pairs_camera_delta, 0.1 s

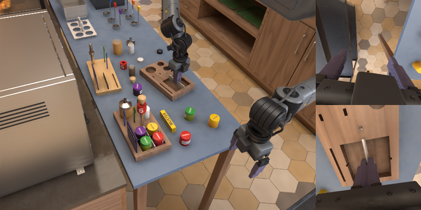R 92 -120 1252, -6 70 71, 76 -43 48, 3. L 264 169 798, -5 70 71, -38 -67 64, 94. Base. Camera 851, 5 -70 -71

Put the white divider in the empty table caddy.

R: position x=+0 y=+1 z=+1 grip=+10 | L: position x=+0 y=+0 z=+0 | base forward=+0 left=+0 turn_left=+0.0
